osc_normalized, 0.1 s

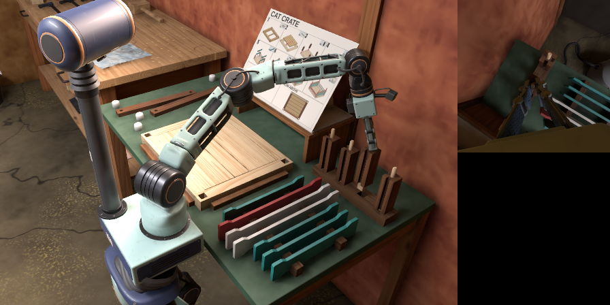R 691 -177 256, 24 -24 -94, -72 -70 0, 12. Base. Camera -301 -827 1001, 45 67 -58, 83 -56 0

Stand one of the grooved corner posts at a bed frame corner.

[-0.111, 0.083, 0.045, 0.000, 0.000, 0.000, 0.99, 0.000, 0.000, 0.000]
